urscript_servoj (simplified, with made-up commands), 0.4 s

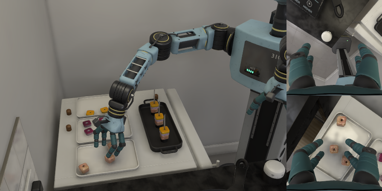R joints 92 32 -104 55 -91 60 -63, 697 -274 73, 39 -1 -92, -3 -100 0, 54, tips 19 -35 131, 19 35 131, -19 36 131, -19 -36 131. L joints 118 48 -89 110 -64 104 -24, 399 164 283, 0 0 -100, 0 -100 0, 112, tips 19 66 131, 19 -66 131, -19 -66 131, -19 66 131. Torso joints 683. Base. Camera 1164 384 837, -59 -59 -56, -70 71 -1
right: servoj([1.6084, 0.5571, -1.8151, 0.9546, -1.5937, 1.0385, -1.0996])
right: rq_move(132)
right: set_thumb([0.019, -0.035, 0.131])
right: set_index([0.019, 0.035, 0.131])
right: set_middle([-0.019, 0.036, 0.131])
right: set_ring([-0.019, -0.036, 0.131])
left: servoj([2.0675, 0.8296, -1.5486, 1.9133, -1.1174, 1.8154, -0.4270])
left: rq_move(0)
left: set_thumb([0.019, 0.066, 0.131])
left: set_index([0.019, -0.066, 0.131])
left: set_middle([-0.019, -0.066, 0.131])
left: set_ring([-0.019, 0.066, 0.131])
set_torso([0.683])
set_base([0.000, 0.000, 0.0000])

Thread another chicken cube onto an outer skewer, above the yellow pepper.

right: servoj([1.5658, 0.5197, -1.8111, 0.8761, -1.5898, 0.9971, -1.1473])
right: rq_move(131)
right: set_ring([-0.019, -0.036, 0.132])
set_base([0.000, 0.000, -0.0001])
